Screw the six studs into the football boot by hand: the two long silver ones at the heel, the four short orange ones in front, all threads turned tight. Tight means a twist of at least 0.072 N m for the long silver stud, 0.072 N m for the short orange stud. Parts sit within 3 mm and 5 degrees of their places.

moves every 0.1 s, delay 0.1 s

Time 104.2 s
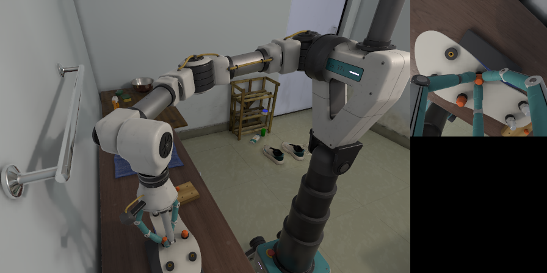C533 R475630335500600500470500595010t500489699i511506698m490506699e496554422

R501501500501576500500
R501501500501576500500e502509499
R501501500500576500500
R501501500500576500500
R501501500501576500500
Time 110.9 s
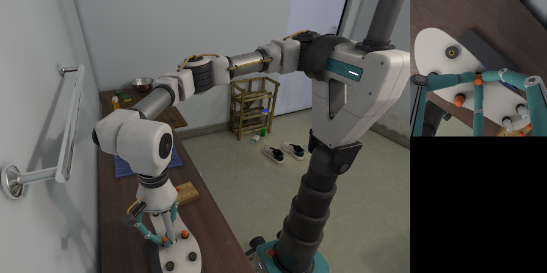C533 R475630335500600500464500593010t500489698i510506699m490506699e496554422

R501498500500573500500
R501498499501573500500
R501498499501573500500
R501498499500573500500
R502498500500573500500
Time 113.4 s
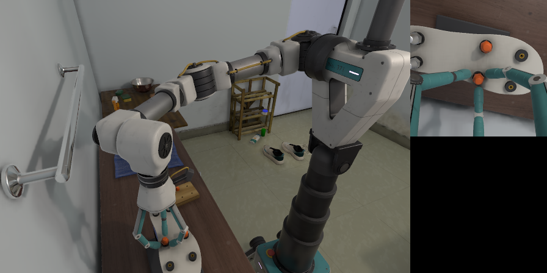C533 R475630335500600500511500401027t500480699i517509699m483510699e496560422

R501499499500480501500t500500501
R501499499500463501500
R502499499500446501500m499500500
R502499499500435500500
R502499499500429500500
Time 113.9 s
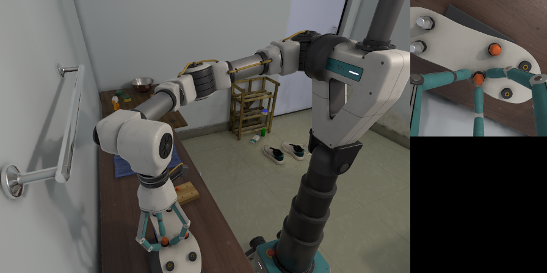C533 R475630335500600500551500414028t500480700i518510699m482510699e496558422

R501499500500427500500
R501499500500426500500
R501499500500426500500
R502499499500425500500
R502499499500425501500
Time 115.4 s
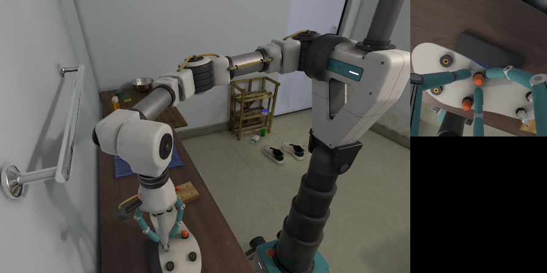C533 R475630335500600500453500588028t500480700i518510699m482510699e495554422

R501499499500425500500
R502499499500425500500
R502499499500426500500
R502499500500426500500
R501499500500426500500t500502500i499500500
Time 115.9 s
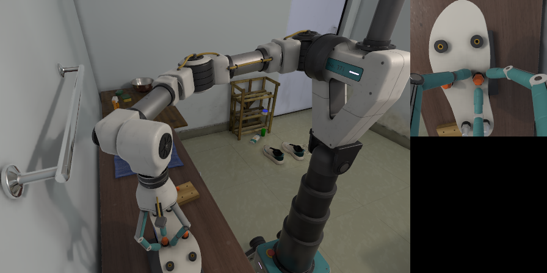C533 R475630335500600500400500504028t500480700i518510699m482510699e495553422

R501499500500434500500t500505500i496498500m505497500
R501499499500445500500t500505500m508495500
R502499499500463500500t500505500i496498500m504498500
Rt500505500i496498500m504498500
R501499499500500500500i496498500
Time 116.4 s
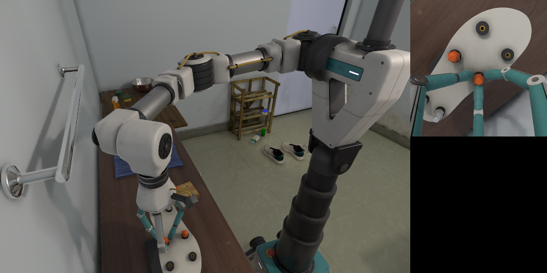C533 R475630336500600500426501433016t500486700i513508699m488507699e495552422

R501499499500517501500t500505498i494496498m507496498
R501499499500535501500t500511495i487492494m515492494
R501499499500552500500t500512495i486493494m515492494
R501498499500563500500m514492494
R501498499500569500500t500513495i485492494m516490493
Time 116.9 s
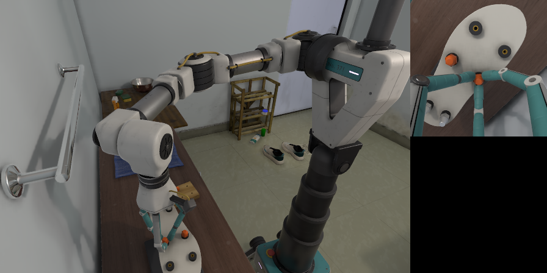C533 R475630336500600500407500464011t500488699i511506699m490506699e495553422

R501498499500571500500t500515494i483491492m518489491e501507500
R501498499500572500500t500517493i480489491m521487490
R501498499500572500500t500519493i478488490m524486489
R501498499500572500500i477487489m524485488
R501498499500572501500
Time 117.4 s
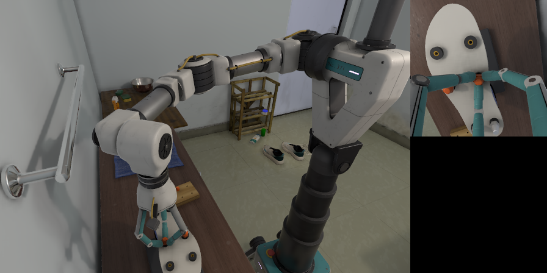C533 R475630335501600500419500558010t500489698i510506698m490506699e496555422

R501498500500572500500
R501498500501573500500
R501498500501573500500
R501498499501572500500
R501498500500572500500
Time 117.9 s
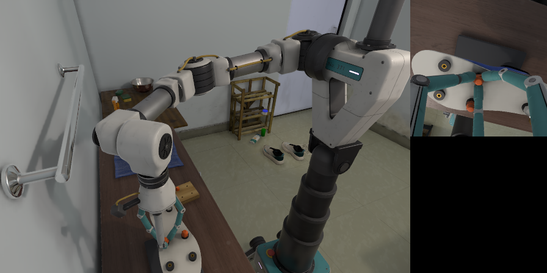C533 R475630335500600500506500600010t500489698i510506698m490506699e496555422

R502498500500572500500
R502498500500572500500
R502498500501572500500
R502498499501572500500
R502498499501572500500
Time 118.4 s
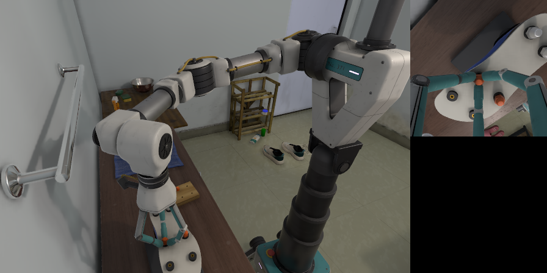C533 R475630335500600500587500549010t500489698i510506698m490506699e496556422

R502498499500572500500
R502498500500572500500
R502498500500573500500
R502498499501573500500
R502498499501572500500
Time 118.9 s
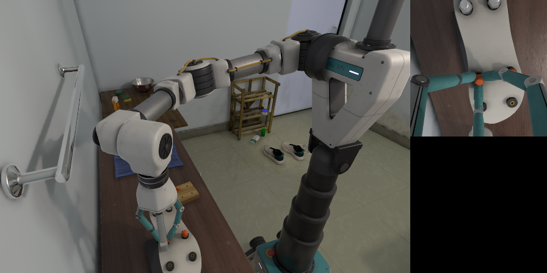C533 R475630335500600500588500453010t500489698i510506698m490506699e496558423

R502498499500564500500
R502498499500553500500t500516494i479489491m521486490
R501498499500537500500t500507497i490495496m510493496
R501498499500523500500t500499500i500501500m500501500
Ri501501500m499501500
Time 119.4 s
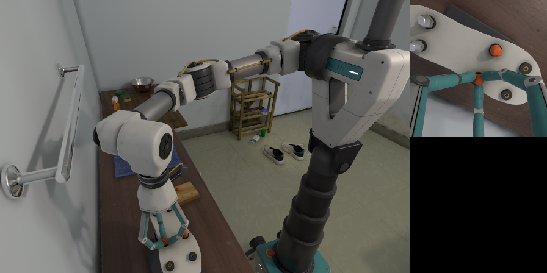C533 R475630335500600500530500405011t500488699i511506699m490506699e496559422

Rt500499500i501501500m499501500
Rt500499500i501501500m498501500
Rt500497500i503502500m497502500
Rt500495500i504503500m495503500
Rt500495500
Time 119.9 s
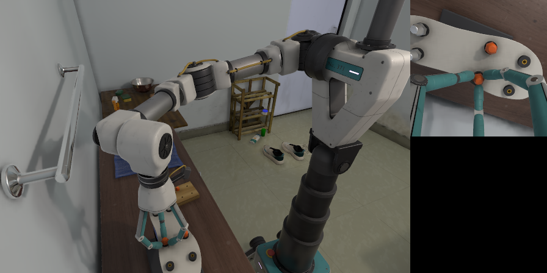C533 R475630335500600500524500403019t500484699i514508699m486508699e496559422

Ri502502500
R502499500500494500500m499501500
R502499500500484500500
R502499500500469500500m499500500
R501499499500452500500i501500500
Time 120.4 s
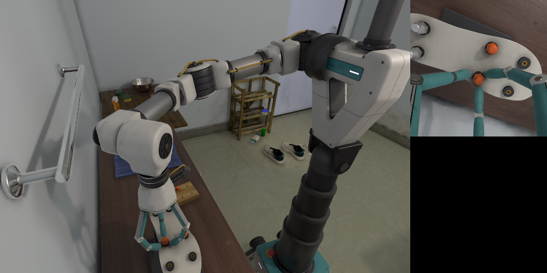C533 R475630335500600500534500406027t500480699i517510699m483510699e496559422

R501499499500440501500
R501499499500434501500
R502499500500437501500t500504500i496498500m504498500
R502499500500447500500t500509500i492495500m508495500
R502499500500462500500t500504499i494497498m506497498
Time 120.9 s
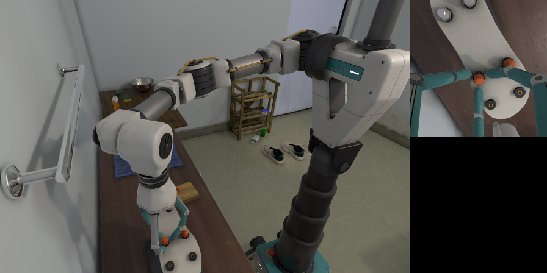C533 R475630335500600500591500459023t500483699i516509699m484509699e496557422

R501499499t500500501i500500501m501500500
R501499499500496500500i501501501m499501501
R501498499500512500500t500507498i491495497m509495497
R501499499500528500500t500516494i481489492m519489492
R501499500500543500500t500499500i501500500m499500500e500505499
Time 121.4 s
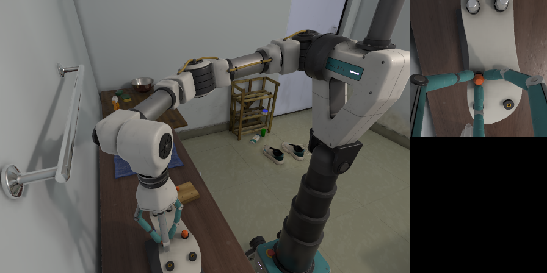C533 R475630335500600500597500475012t500487699i511506699m490506699e496557422

R501499500500555500500t500505499i492495498m507495498
R502499500501561500500t500513496i482490493m516490494
R502499500501561500500t500520493i474486488m524485489
R502499499501558500500
R502499499500552500500t500518493i475487488
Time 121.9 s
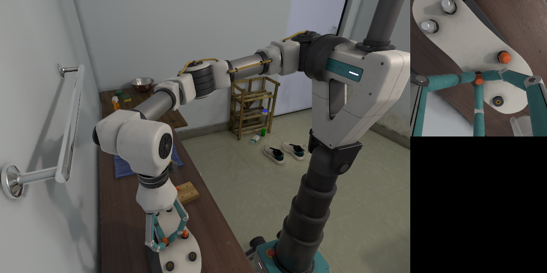C533 R475630335500600500553500415010t500489698i511505699m491507699e496558422

R502499499500545500500i474488488m522484489
R502499500500536500500i473490488m520483489
R502499499500528500500
R502498499500519500500i472492488m519481489
hold
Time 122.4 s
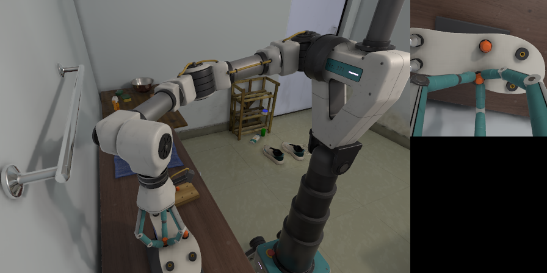C533 R475630336500600500501500400011t500489698i512503699m493508698e496559422

Ri471494488m517480489
hold
Ri470495488m516478490
hold
Rt500513495i478493492m514486493
R503498499500498500500t500505499i492499498m504494498
R503498499500495500500t500499500i501500500m499500500
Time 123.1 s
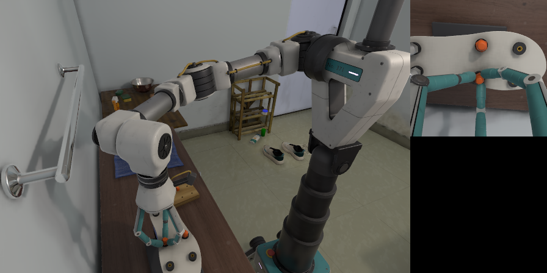C533 R475630336500600500495500400012t500488699i513503699m493509698e496559422

R503497499500492500500t500499500i501501500m499500500
R503496499500491500500t500498500i501501500m499501500
R503492499t500498500i501501500m498501500
R502486500500494500500t500495500i504503500m494502500
R501477503500488500500t500494500i503504500m493501500
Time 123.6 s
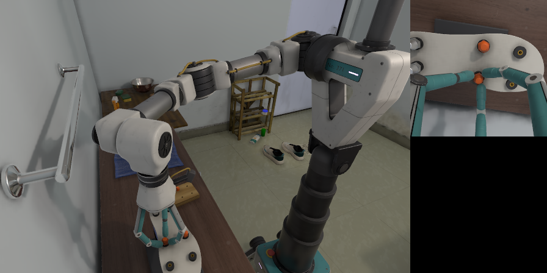C533 R475628335500600500504500400019t500484699i516505699m489511699e496558422

R499472510500477500500t500496500i502504500m494500500
R497473526500461501500i500503500
R494478544500447501500i500502500
R492487561500437500500t500500501m499499501
R490494571500433500500i500501500
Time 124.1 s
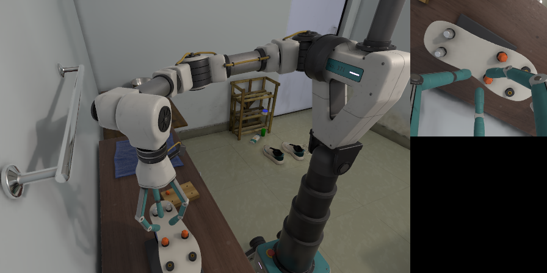C533 R473619347500600500555500417027t500480699i518510699m483511699e492554435

R489502575500432500500
R490507576501431500500
R490513575501431500500
R490518574501431500500
R490525572501431500500
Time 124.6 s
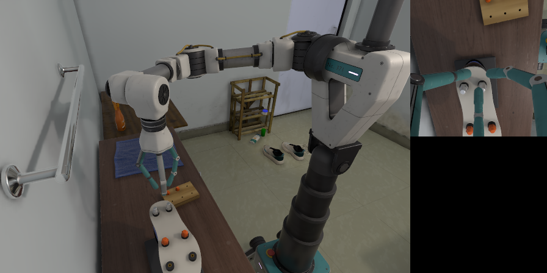C533 R468623378500600499600500497027t500480700i518510699m483510700e492554464

R491531570501430500500
R492538565500430500500
R492545560500430500500
R494551550500431500500
R495553539500432500500
